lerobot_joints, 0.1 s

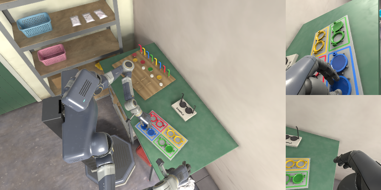R joints 88 86 -51 90 106 -89 10, 423 -397 308, 1 39 -92, 100 6 3, 96, tips 15 -12 123, 21 106 124, 4 106 125, -13 107 122, -28 104 102. L joints 28 78 -107 119 37 -63 67, 372 -14 31, 0 0 -100, -79 62 1, 16, tips 16 -33 124, 24 -64 126, 7 -64 126, -10 -40 66, -21 -39 59. Torso joints 575. Base. Camera 214 -544 1274, 14 53 -83, 97 -26 0
{"right_j1.pos": 88.3, "right_j2.pos": 85.7, "right_j3.pos": -51.1, "right_j4.pos": 89.9, "right_j5.pos": 106.0, "right_j6.pos": -89.1, "right_j7.pos": 9.5, "right_grip.pos": 100, "right_thumb_x.pos": 14.9, "right_thumb_y.pos": -12.0, "right_thumb_z.pos": 123.1, "right_index_x.pos": 21.1, "right_index_y.pos": 105.6, "right_index_z.pos": 124.2, "right_middle_x.pos": 3.9, "right_middle_y.pos": 106.3, "right_middle_z.pos": 125.3, "right_ring_x.pos": -12.5, "right_ring_y.pos": 106.7, "right_ring_z.pos": 121.6, "right_little_x.pos": -28.2, "right_little_y.pos": 104.4, "right_little_z.pos": 102.2, "left_j1.pos": 27.6, "left_j2.pos": 77.8, "left_j3.pos": -107.2, "left_j4.pos": 118.6, "left_j5.pos": 36.9, "left_j6.pos": -63.2, "left_j7.pos": 67.1, "left_grip.pos": 17, "left_thumb_x.pos": 16.1, "left_thumb_y.pos": -32.6, "left_thumb_z.pos": 124.2, "left_index_x.pos": 23.8, "left_index_y.pos": -63.9, "left_index_z.pos": 126.0, "left_middle_x.pos": 6.6, "left_middle_y.pos": -64.1, "left_middle_z.pos": 125.8, "left_ring_x.pos": -9.6, "left_ring_y.pos": -40.0, "left_ring_z.pos": 66.1, "left_little_x.pos": -21.2, "left_little_y.pos": -39.4, "left_little_z.pos": 59.2, "t1.pos": 575.4, "forward.pos": 0.0, "left.pos": 0.0, "turn_left.pos": 0.0}

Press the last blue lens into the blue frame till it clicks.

{"right_j1.pos": 88.6, "right_j2.pos": 85.6, "right_j3.pos": -51.0, "right_j4.pos": 90.3, "right_j5.pos": 106.0, "right_j6.pos": -89.1, "right_j7.pos": 9.6, "right_grip.pos": 100, "right_thumb_x.pos": 14.9, "right_thumb_y.pos": -12.0, "right_thumb_z.pos": 123.1, "right_index_x.pos": 21.1, "right_index_y.pos": 105.6, "right_index_z.pos": 124.3, "right_middle_x.pos": 3.9, "right_middle_y.pos": 106.3, "right_middle_z.pos": 125.3, "right_ring_x.pos": -12.6, "right_ring_y.pos": 106.7, "right_ring_z.pos": 121.6, "right_little_x.pos": -28.2, "right_little_y.pos": 104.3, "right_little_z.pos": 102.2, "left_j1.pos": 29.1, "left_j2.pos": 79.5, "left_j3.pos": -105.0, "left_j4.pos": 120.9, "left_j5.pos": 39.1, "left_j6.pos": -64.7, "left_j7.pos": 66.8, "left_grip.pos": 44, "left_thumb_x.pos": 15.0, "left_thumb_y.pos": -16.1, "left_thumb_z.pos": 124.7, "left_index_x.pos": 23.8, "left_index_y.pos": -78.0, "left_index_z.pos": 125.4, "left_middle_x.pos": 6.6, "left_middle_y.pos": -77.8, "left_middle_z.pos": 125.2, "left_ring_x.pos": -9.6, "left_ring_y.pos": -40.0, "left_ring_z.pos": 65.5, "left_little_x.pos": -20.7, "left_little_y.pos": -39.4, "left_little_z.pos": 59.7, "t1.pos": 576.1, "forward.pos": -0.1, "left.pos": -0.1, "turn_left.pos": 0.0}
